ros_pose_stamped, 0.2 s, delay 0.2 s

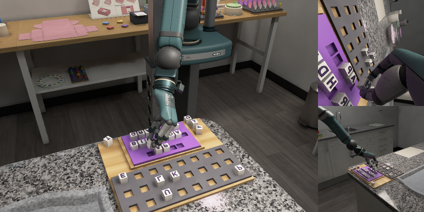R 577 -316 69, 7 -54 -84, 100 8 3, 7, tips 15 31 124, 15 62 125, 7 44 69. Base. Camera 1143 -484 561, -80 26 -54, 31 95 0
pose: {position: {x: 0.5772, y: -0.3159, z: 0.0690}, orientation: {x: 0.652, y: 0.703, z: -0.181, w: 0.219}}
gripper: {position: 0.0066}
thumb: {thumb_x: 0.0149, thumb_y: 0.0315, thumb_z: 0.1237}
index: {index_x: 0.0153, index_y: 0.0624, index_z: 0.1251}
middle: {middle_x: 0.0068, middle_y: 0.0437, middle_z: 0.0691}
base: {forward: 0.0000, left: 0.0000, turn_left: 0.000}

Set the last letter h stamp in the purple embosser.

pose: {position: {x: 0.5760, y: -0.3156, z: 0.0485}, orientation: {x: 0.652, y: 0.697, z: -0.178, w: 0.241}}
gripper: {position: 0.0000}
thumb: {thumb_x: 0.0150, thumb_y: 0.0348, thumb_z: 0.1229}
index: {index_x: 0.0152, index_y: 0.0600, index_z: 0.1248}
middle: {middle_x: 0.0067, middle_y: 0.0436, middle_z: 0.0689}
